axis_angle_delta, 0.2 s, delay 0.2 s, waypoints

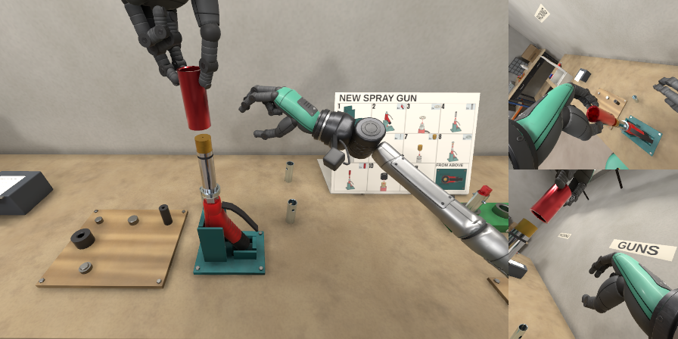R 648 2 1011, 42 76 -49, 25 43 87, 45, tips 15 17 124, 23 77 125, 6 77 125, -10 40 66, -22 39 59. L 509 82 1136, 0 0 -100, -50 -86 0, 28, tips 15 -24 124, 24 -68 125, 6 -68 125, -10 -42 58, -21 -41 52. Base. Head 0 22. Camera 202 -1 1208, 81 0 -59, 0 -100 0

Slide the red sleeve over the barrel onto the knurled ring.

right position: 0.0 0.1 0.0; gripper: 4.5; thumb: 0.0 0.0 0.0; index: 0.0 -0.1 0.0; middle: 0.0 0.0 0.0; ring: 0.0 0.0 0.1; little: 0.1 0.0 0.0
left position: 0.0 -0.1 -0.8; rotation: 0.84 0.53 -0.12 0.3; gripper: 1.4; thumb: 0.1 -0.7 -0.2; index: 0.0 0.3 -0.1; middle: 0.0 0.3 -0.1; ring: -0.1 0.0 0.0; little: 0.1 0.1 0.1
base: 0.0 0.0 0.0
